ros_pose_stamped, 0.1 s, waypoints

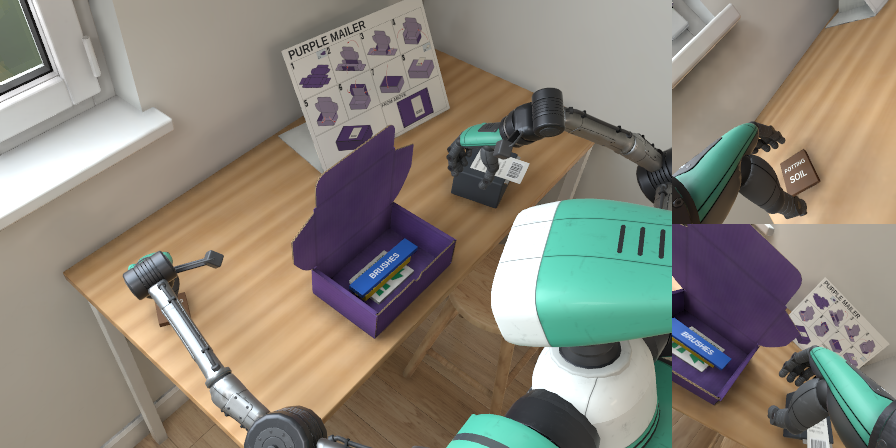R 483 -280 189, 0 0 -100, 100 0 0, 44, tips 15 18 124, 21 76 125, 4 77 125, -12 77 121, -27 79 109. L 789 233 57, 2 -1 -100, -88 47 -2, 85, tips 15 3 124, 21 -97 125, 4 -97 125, -12 -98 121, -28 -99 105. Base. Camera 88 572 1014, 45 -52 -73, -75 -66 0
right_pose: {position: {x: 0.4833, y: -0.2802, z: 0.1892}, orientation: {x: 0.707, y: 0.707, z: 0.001, w: 0.002}}
right_gripper: {position: 0.0439}
right_thumb: {thumb_x: 0.0153, thumb_y: 0.0176, thumb_z: 0.1241}
right_index: {index_x: 0.0211, index_y: 0.0762, index_z: 0.1253}
right_middle: {middle_x: 0.0037, middle_y: 0.0767, middle_z: 0.1252}
right_ring: {ring_x: -0.0122, ring_y: 0.0770, ring_z: 0.1214}
right_little: {little_x: -0.0272, little_y: 0.0791, little_z: 0.1091}
left_pose: {position: {x: 0.7895, y: 0.2335, z: 0.0567}, orientation: {x: -0.513, y: 0.858, z: -0.010, w: 0.004}}
left_gripper: {position: 0.0852}
left_thumb: {thumb_x: 0.0149, thumb_y: 0.0033, thumb_z: 0.1243}
left_index: {index_x: 0.0208, index_y: -0.0969, index_z: 0.1254}
left_middle: {middle_x: 0.0040, middle_y: -0.0968, middle_z: 0.1252}
left_ring: {ring_x: -0.0122, ring_y: -0.0985, ring_z: 0.1213}
left_little: {little_x: -0.0281, little_y: -0.0987, little_z: 0.1053}
base: {forward: 0.0000, left: 0.0000, turn_left: 0.000}

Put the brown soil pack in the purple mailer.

right_pose: {position: {x: 0.4830, y: -0.2803, z: 0.1890}, orientation: {x: 0.710, y: 0.704, z: 0.001, w: 0.001}}
right_gripper: {position: 0.0443}
right_thumb: {thumb_x: 0.0154, thumb_y: 0.0174, thumb_z: 0.1241}
right_index: {index_x: 0.0210, index_y: 0.0768, index_z: 0.1252}
right_middle: {middle_x: 0.0036, middle_y: 0.0760, middle_z: 0.1244}
right_ring: {ring_x: -0.0123, ring_y: 0.0768, ring_z: 0.1213}
right_little: {little_x: -0.0272, little_y: 0.0790, little_z: 0.1091}
left_pose: {position: {x: 0.7898, y: 0.2338, z: 0.0479}, orientation: {x: -0.514, y: 0.858, z: -0.011, w: 0.006}}
left_gripper: {position: 0.0859}
left_thumb: {thumb_x: 0.0150, thumb_y: 0.0039, thumb_z: 0.1241}
left_index: {index_x: 0.0207, index_y: -0.0973, index_z: 0.1253}
left_middle: {middle_x: 0.0039, middle_y: -0.0971, middle_z: 0.1252}
left_ring: {ring_x: -0.0123, ring_y: -0.0983, ring_z: 0.1213}
left_little: {little_x: -0.0281, little_y: -0.0989, little_z: 0.1057}
base: {forward: 0.0005, left: 0.0002, turn_left: 0.000}
